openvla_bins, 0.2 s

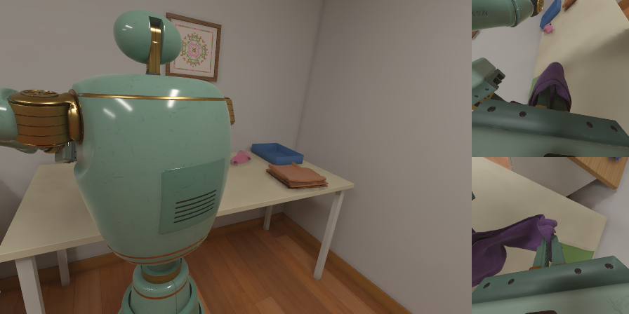R -625 -77 946, -50 82 29, -77 -57 29, 7. L -527 -25 887, 40 14 91, 13 97 -21, 4. Base. Camera 564, 11 -94 -31

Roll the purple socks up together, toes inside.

129 130 127 122 128 126 10 128 129 128 138 131 150 0 128 128 128
